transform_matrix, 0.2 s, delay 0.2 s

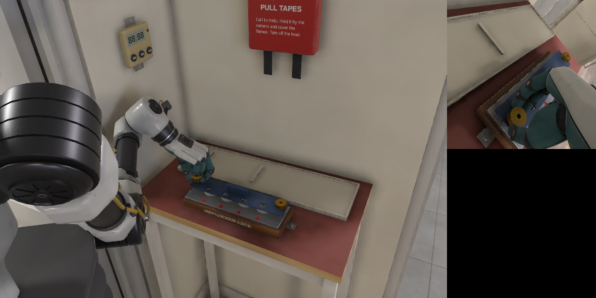R 480 -314 933, 1 0 -100, -27 -96 0, 21, tips 14 27 124, 24 63 125, 6 63 125, -10 43 56, -22 41 51. Base. Camera -312 -335 1525, 84 -6 -54, -11 -99 -6
matrix: 0.964 -0.267 0.005 0.480 -0.267 -0.964 -0.004 -0.314 0.006 0.002 -1.000 0.933; gripper: 0.021; thumb: 0.014 0.027 0.124; index: 0.024 0.063 0.125; middle: 0.006 0.063 0.125; ring: -0.010 0.043 0.056; little: -0.022 0.041 0.051
base: 0.000 0.000 0.000

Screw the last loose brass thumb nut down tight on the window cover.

matrix: 0.902 0.431 0.003 0.480 0.431 -0.902 0.006 -0.315 0.005 -0.005 -1.000 0.932; gripper: 0.037; thumb: 0.014 0.020 0.125; index: 0.024 0.072 0.125; middle: 0.006 0.072 0.125; ring: -0.010 0.042 0.059; little: -0.022 0.040 0.054
